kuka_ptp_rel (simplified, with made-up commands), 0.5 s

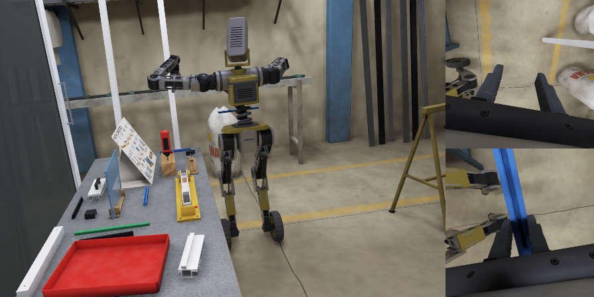R joints 99 33 -107 129 -93 61 4, 300 -36 893, -1 26 -97, 100 3 0, 24. L joints 128 84 -102 118 92 -105 -68, 365 401 1063, 21 14 -97, 97 -19 18, 50. Torso joints 377. Base. Camera -2254 453 1436, 94 -13 -31, -16 -98 -8

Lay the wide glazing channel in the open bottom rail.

R: PTP_REL {A1 0.02, A2 -0.22, A3 0.08, A4 0.15, A5 -0.17, A6 0.04, A7 0.42}
R: GRIP(0.0)
L: PTP_REL {A1 0.20, A2 0.37, A3 0.18, A4 0.36, A5 0.07, A6 -0.29, A7 0.00}
SET_base({forward -12.0, left 0.3, turn_left -1.74})
